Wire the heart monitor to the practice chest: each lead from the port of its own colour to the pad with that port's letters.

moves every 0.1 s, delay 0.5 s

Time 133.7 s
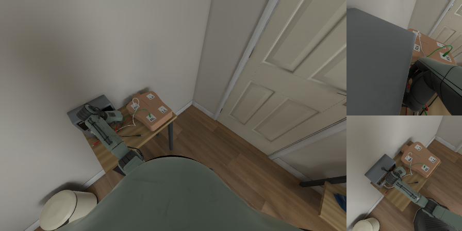C554 R395677364471596507578519559000t523545628i525568630m508554576r486552567e451644284

R493499506
R492499507
R492499506
R492499506
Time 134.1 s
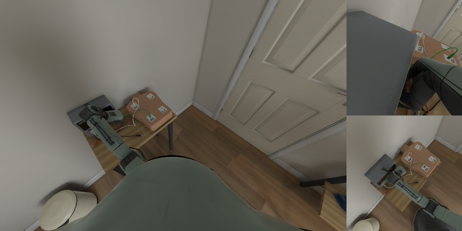C554 R395677365469595506573520565000t522545628i524568630m508554576r486552567e453645284

R500500500500500500500
R500500500
hold
R499500501500499500500
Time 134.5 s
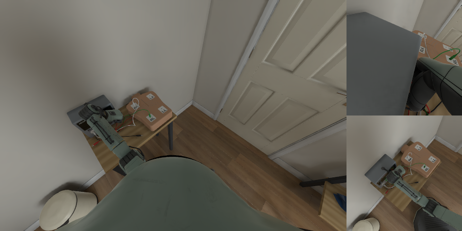C554 R393677367468595505573521565000t521546628i524568631m508554576r486552567e452644285

hold
hold
R499499500t503516490i504484490
R499498500t501504498i501496498
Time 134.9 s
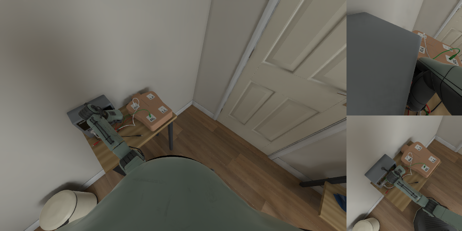C554 R394677366468595505573521565000t521546628i524568631m508554576r486552567e453644284

Rt500499500i500500501
R500497500i500501500
Rt500499500
R500499500t500499500i500500499
R501497500t500496500i500503499
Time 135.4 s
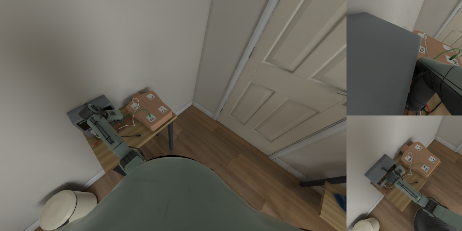C554 R394677366468595505573521566000t522546628i524568631m508554576r486552567e452644285

R502495499i500504499
R503492499m500500501r500500501
R503489498501500500500i500501500m500499506r500498506
R500484490503499502500t501499500m500498509
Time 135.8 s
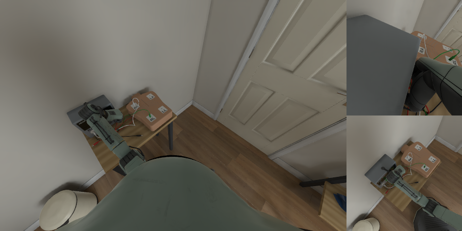C554 R394676366468595505572521566000t521544628i524570631m508554576r486552567e452644285

R496482478505498504500m500498509r500499506
R489484464505497505500m500500507r500499506
R482489454505497505500m500501505r500499506
R478496450505498504500m500500503r500499505
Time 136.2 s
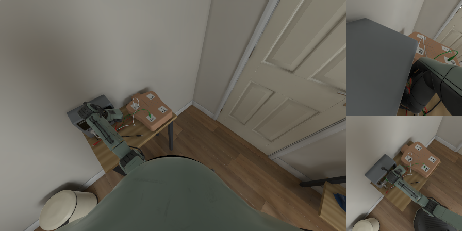C554 R394674366468595505572521566004t521541628i524574630m508554576r486552567e453644285

R477502450505498504500m500500502
R476508451504498504500
R476513453504498504500
R478516461504498504500
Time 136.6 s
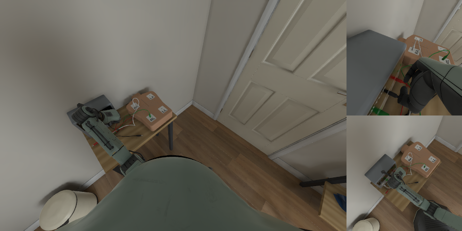C554 R392667357463592510569520569004t522540628i524574630m508552586r486550575e454648278

R481518470503498504500
R486517480503498503500
R490515489503498503500
R493510495502498503500
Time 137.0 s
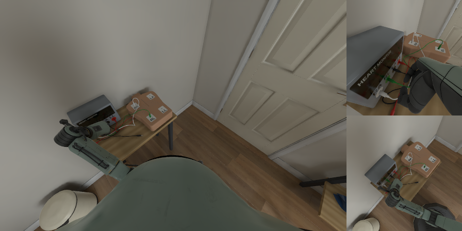C554 R382667335457589516566519573004t522540628i524574630m508552589r486549579e455653265

R497507499
R499504500
hold
R500500500
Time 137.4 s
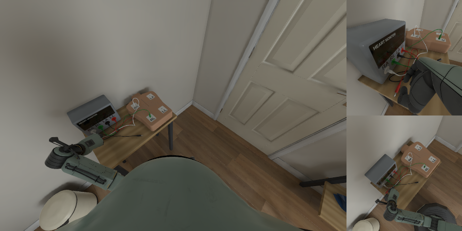C554 R373674321452585521563517576004t522540628i524574630m508552590r486549579e458656257

R500500501501500500500
hold
hold
R496504505499500500500
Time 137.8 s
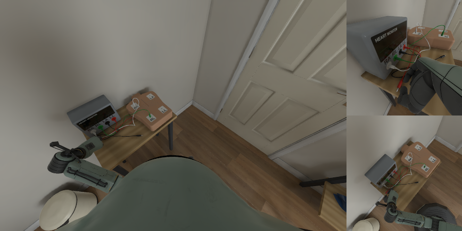C554 R371678320449584521561517577004t522540628i524574630m508552590r486549579e459657255

R492509510
R490511512
R491511512
R492509509
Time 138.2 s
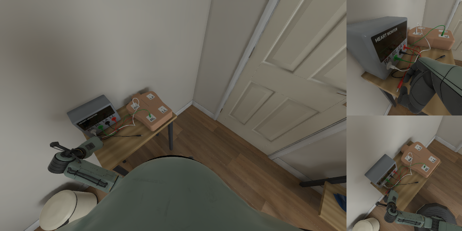C554 R371678320449583522561517577004t522540628i524574630m508552590r486549579e459657255

R494508506
R497507503
R500506500500498500500
R504504497500492500500
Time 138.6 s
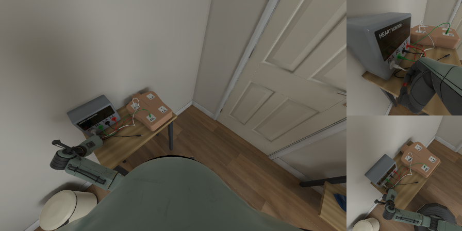C554 R367682324450584521561517577004t522540628i524574630m508552590r486549579e457656257

R507502496499487499500i499499500
R508501496499484498500
R507502496499484498500
R506501496499484499500
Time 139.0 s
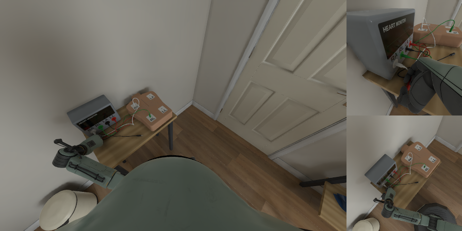C554 R365685327450584521561517577004t522540628i524574630m508552590r486549579e455655258

R506501497499484498500
R506500497500483498500
R506500497500484498500
R506500497500484498500i499501500
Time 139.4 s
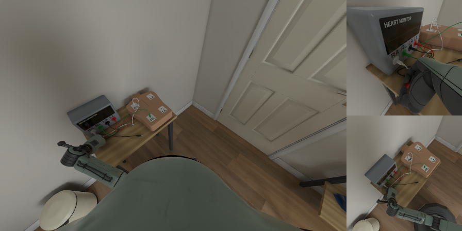C554 R368686324448585510545517588003t522540628i524573630m508552590r486549579e462658257

R506500498500484498500
R506500498501484498500
R506500497502484498500
R506500497502484498500
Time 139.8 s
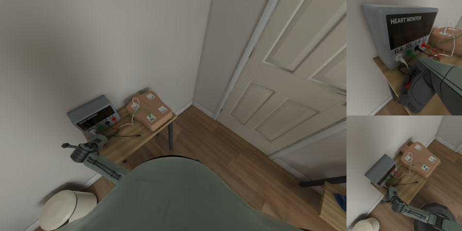C554 R370686322450587496522517596004t522540628i524573630m508552590r486549579e468660257

R506500498502484498500
R506500498502484499500i500499500
R505500498503484499500
R505500499504484499500
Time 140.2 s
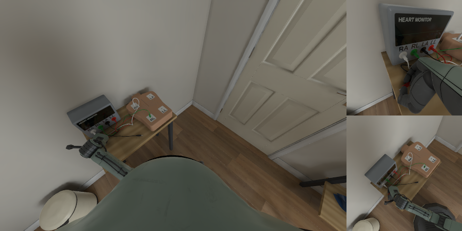C554 R373687320456588485498515599004t522540628i524574631m508552590r486549579e473662257

R505500499504484499500
R504501500504484499500
R502500501504485500500
R500500501503491501500
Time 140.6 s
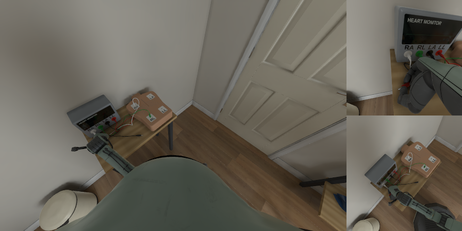C554 R376687319463590478474512596004t522540628i524573631m508552590r486549579e476663257

R500500500501497500500
R500500500
hold
hold
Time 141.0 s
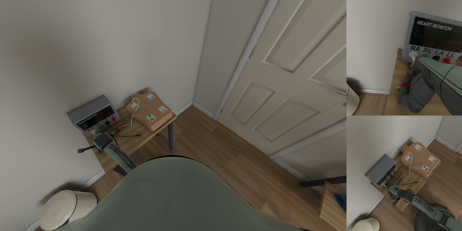C554 R378687319470592476451507587004t522540628i524573631m508552590r486549579e478663258

hold
hold
R501500501500493500500
R502501502501486500500
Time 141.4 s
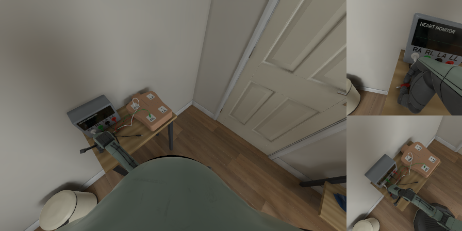C554 R378687319471593476446505584004t522540628i524573631m508552590r486549579e478663259

R502501503502483499500
R501501503502482499500
R501501503501482499500
R502502502501484499500
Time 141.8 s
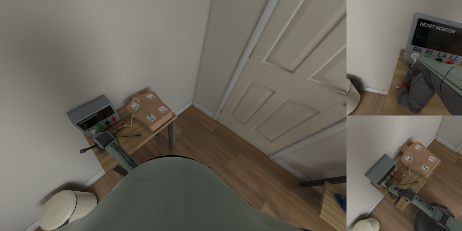C554 R378687319471593475445505583004t522540628i524573631m508552590r486549579e478663259

R501503501501489500500i500501500
R500503501500495500500t500501500i500498500
R499501501t500504500i501495500
R498501501
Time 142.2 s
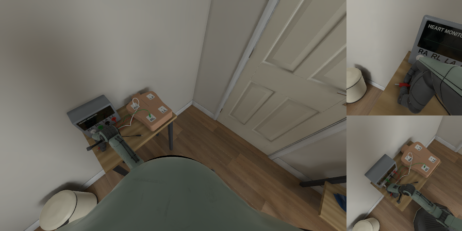C554 R380688320479593471425504566004t522540628i524573631m508552590r486549579e477662263

R497501502t500504500i501495500
Rt500503498i500497498
R498501501t501513493i502488493m500500497r500500497
R499500501t503522487i504479486m500499496
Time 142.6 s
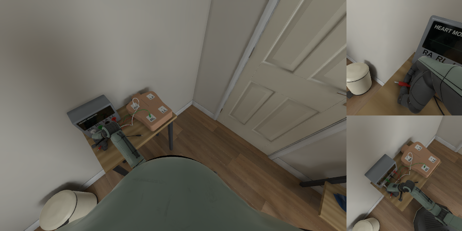C554 R380688321483594469417503556003t522540628i524572630m508552590r486549579e475660267

R499496500t503520489i504482489r500500496
R500491500t502515492i503486492m500500496r500500497
R500483500t501511495i502489495m500500496r500500497
R500478500m500500496r500500497
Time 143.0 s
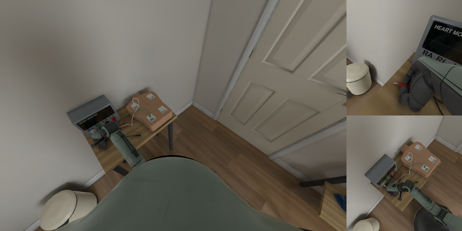C554 R379688321483594469417504556000t522543628i525568630m508552590r486549579e474660267

R500485500m500500496r500501497
hold
Rm500500496r500501497
hold
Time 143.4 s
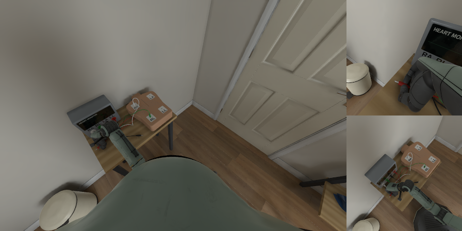C554 R379686321483594469417504556000t523544628i525567630m508552584r486549575e474660268

Rm500501497r500501497
hold
R502494502
R504484505m500502499r500501499
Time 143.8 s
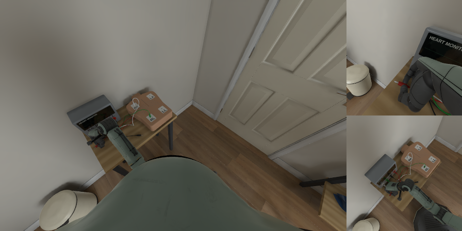C554 R379681321483594469417504556000t523544628i525567630m508552580r486550572e473659269

R510474510504499498500
R520468517511497496500
R527467522516495494500t501514492i502487492
R531468524517495494500t502517491i503484490
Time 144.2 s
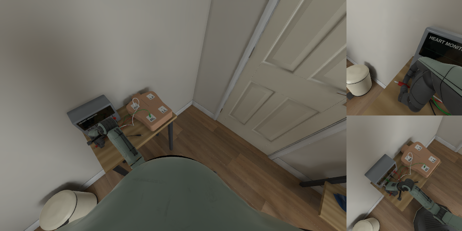C554 R379681322484594469417504556000t523544628i525567630m508553577r486551568e472659269

R533472525515495494500t502519489i504482488
R535475526514496494500t503521488i505480487
R536477527514496494500t503523486i505478485
R536480528513496494500t503524485i505477484
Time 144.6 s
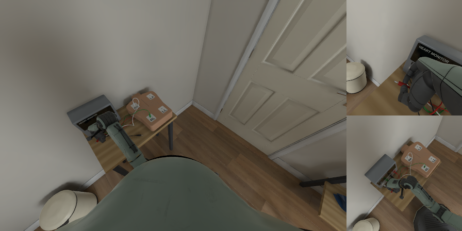C554 R386669328488597480416500554000t523544628i525567631m508554576r486552568e471658272

R537482528513496495500
R538484528513497495500
R539486528512497495500t503523486i505478485
R540487528512497495500t502520488i504480487r500500499
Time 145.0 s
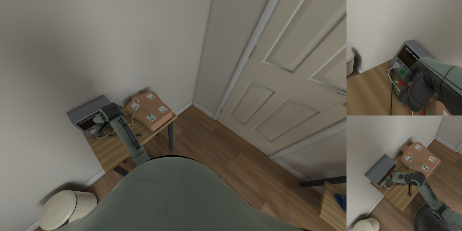C554 R401657340496600503412496547000t523544628i525567630m508554576r486552568e472656276

R537490526512497495500t502518490i504482489
R532493522510497496500t501514492i503486491m500500498r500501498
R525495517508498497500t500511494i502489493m500500499r500501499
R518497512506499497500
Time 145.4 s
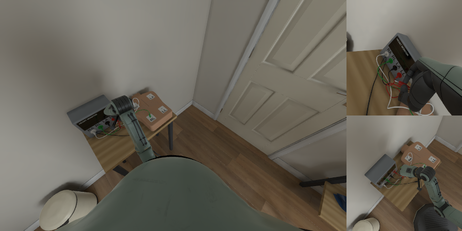C554 R418649353503597523409493541000t523545628i525567630m508554576r486552568e476656281

R511498508504499498500m500500501r500500501
R506499504
R502499502
hold
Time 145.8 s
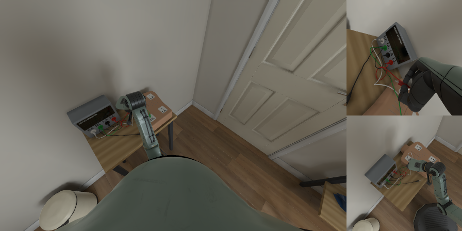C554 R434644365507592538407492536000t523544628i525567631m508554575r486552566e481656284

R500500500
hold
hold
R506499506504499498500
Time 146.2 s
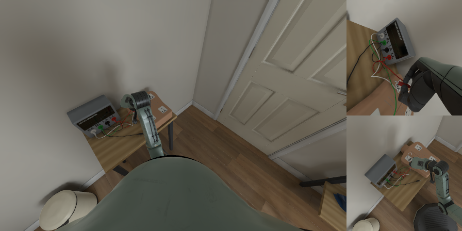C554 R438644368508590543406493534000t523544628i525567630m508554575r486553567e484656284

R514499513508498497500
R525499517511497496500
R533498520514496495500
R538499519514497495500r500499500
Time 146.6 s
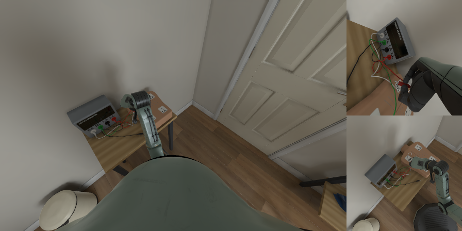C554 R438643368509590543406493534000t523544628i525567630m508554575r486553567e484656284

R540501517514497496500
R539504515514496495500
R539508515514496495500
R538514515514497495500
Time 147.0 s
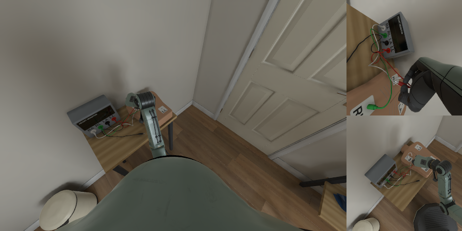C554 R447643375511583555405493529000t523544628i525567630m508554575r486553567e487657283

R536519514515497494500
R527523512514497495500t502513493i503487493
R517525510512497496500
R508522507510498496500t502514492i503485492
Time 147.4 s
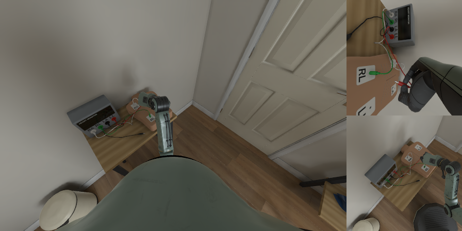C554 R464643383513568572403495522000t522544628i525568630m508554575r486552567e495660277

R503516504507499497500t501514492i500486492
R501511502504499498500t501512494i500488494
R500507501
Ri502488493
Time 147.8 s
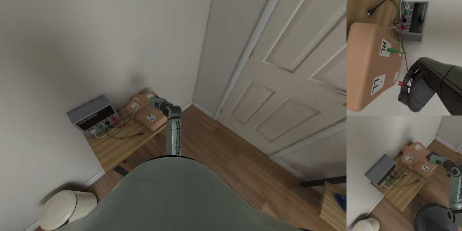C554 R478651390513551585401498516000t523544628i526567631m508554575r486552567e500663267

R499502501
R499500501501500500500
R500500500
hold
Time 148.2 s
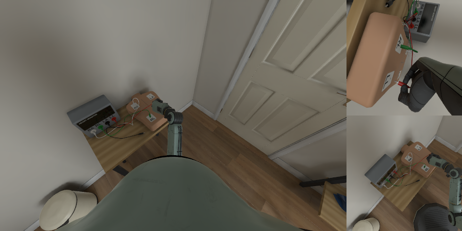C554 R480657392513542590401500514000t523544629i525567631m508554575r486552567e500665261

hold
hold
hold
hold
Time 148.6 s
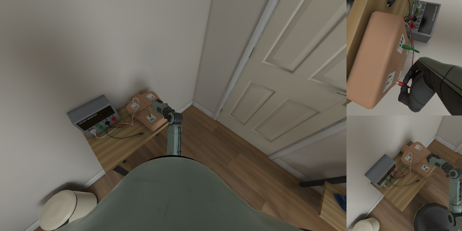C554 R479658392513541590401500514000t522544629i524567631m508554575r486552567e500665260

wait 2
R498501501
R497503502
R498504501
R499504500t500512494
R500504500
R500504500
R500506498502500500500
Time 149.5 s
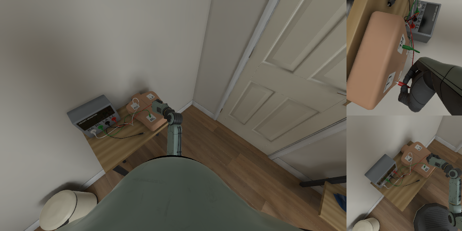C554 R479659392513541590401500514000t522544629i524567631m508554575r486552567e500665260

R501506497505500500500
R501504497
Rt501513493i503486491
Rt501515492i503484490
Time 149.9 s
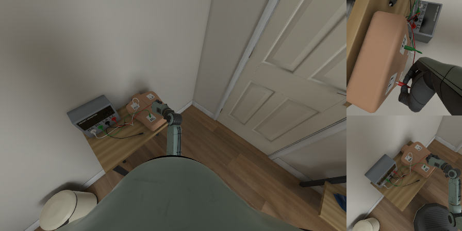C554 R479660392513541590401500514000t522544629i524567631m508554575r486552567e500665260

Rt502518490i504481488
Rt502520488i503479486
R501501499501500500500t503522486i503478484
R501503498506499500500t503523486i504477483
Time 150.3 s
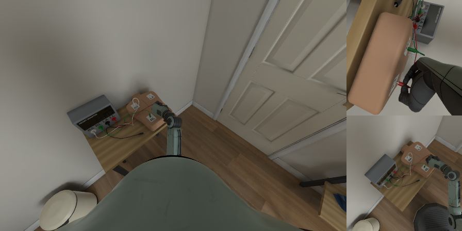C554 R479662392513537592401499514000t521544629i524567631m508554575r486552567e500666256

R501505497508499500500t503519489i504480486
R501506497505500500500
R501507498502500500500t503522487i505478484
R501508498501500500500t503524485i505475482
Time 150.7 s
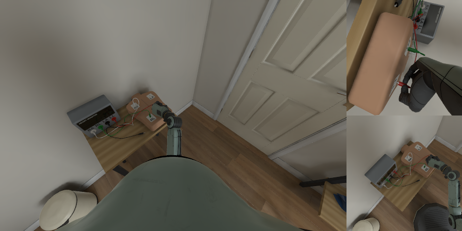C554 R479662391513537592401499514000t521545629i525567631m508554575r486552567e500666256

R501509499
R501510498i506475481
R501509498
R501510497
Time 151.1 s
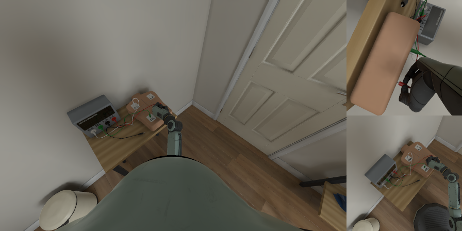C554 R479663391512529595401498513000t521545628i525567631m508554575r486552567e500666252

R501512497
R501514497t506524484i506475482
R501516497
R500500501500500500500
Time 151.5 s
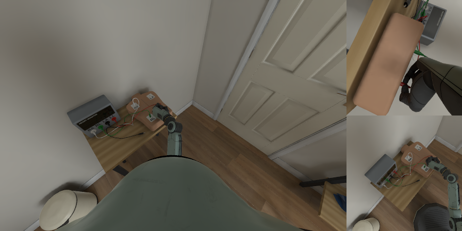C554 R479664391512528595401497514000t520545628i524568631m508554575r486552567e500666251

hold
hold
hold
hold
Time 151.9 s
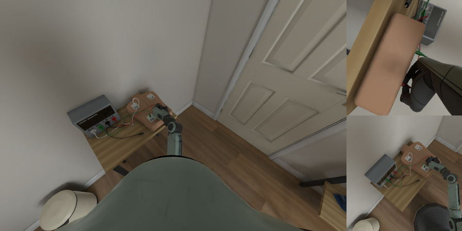C554 R479665391512527595401496514000t518546628i524568632m508554575r486552567e500666251

hold
Rt505519489i504481487
R500501499t502507497i502493497
Rt500499500i499500500
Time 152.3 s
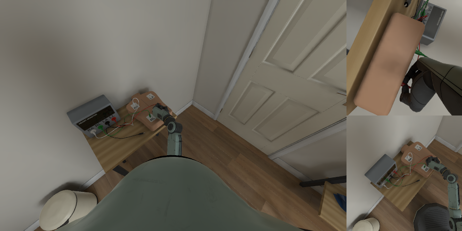C554 R479665391512527595401496514000t519546628i524568632m508554575r486552567e500666250

R500501498i499500500
Rt500499500i499501500
R500499499t500499500
R500498498t500497500i500503499
R500498495t501495500i500506499m500499504r500499504
R499497491t502496500i500504499m500498508r500498506
